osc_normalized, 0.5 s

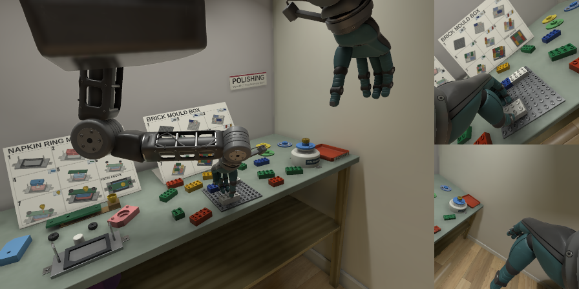R 389 -113 354, 0 0 -100, 100 0 0, 96, tips 15 -12 123, 21 106 124, 4 106 125, -13 107 122. L 267 199 43, 0 0 -100, -6 -100 0, 25, tips 15 -27 124, 24 -65 125, 6 -67 125, -10 -40 65. Base. Camera -63 -375 430, 45 84 -32, 86 -50 -9

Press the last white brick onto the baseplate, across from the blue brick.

[0.000, 0.000, 0.000, 0.000, 0.000, 0.000, -1.00, 0.000, 0.000, 0.000, 0.000, 0.000, 0.000, 0.000, 0.000, 0.000, 0.000, 0.000, 0.000, -0.010, 0.002, -0.044, 0.000, 0.000, 0.000, 1.00, 0.011, -0.113, -0.030, -0.007, 0.058, -0.015, -0.001, 0.061, -0.020, 0.000, -0.003, -0.020, 0.000, 0.000, 0.000]
